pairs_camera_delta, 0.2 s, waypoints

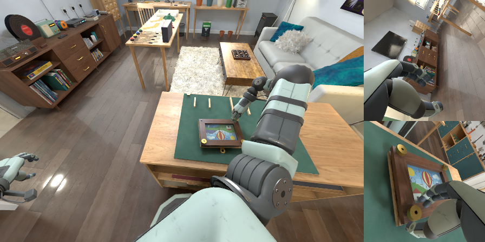R 310 -17 683, 0 61 79, -78 50 -38, 39, tips 13 14 104, 20 65 106, 5 65 105, -8 34 55. L -535 165 434, -31 33 89, 27 93 -25, 39, tips 12 -13 105, 20 -65 105, 5 -65 105, -8 -34 55. Base. Head -34 52. Camera 600, 0 -61 -79

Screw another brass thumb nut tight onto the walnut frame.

R: position x=-2 y=+7 z=+7 grip=-10 thumb thumb_x=+0 thumb_y=+5 thumb_z=+0 index index_x=+0 index_y=-6 index_z=+0 middle middle_x=+0 middle_y=-5 middle_z=+0 ring ring_x=+0 ring_y=-1 ring_z=-1 | L: position x=+0 y=+0 z=+0 rotation rx=+0.1 ry=+0.0 rz=+0.0 grip=+1 thumb thumb_x=+0 thumb_y=+0 thumb_z=+0 index index_x=+0 index_y=+0 index_z=+0 middle middle_x=+0 middle_y=+0 middle_z=+0 ring ring_x=+0 ring_y=+0 ring_z=+0 | base forward=+0 left=+0 turn_left=+0.0
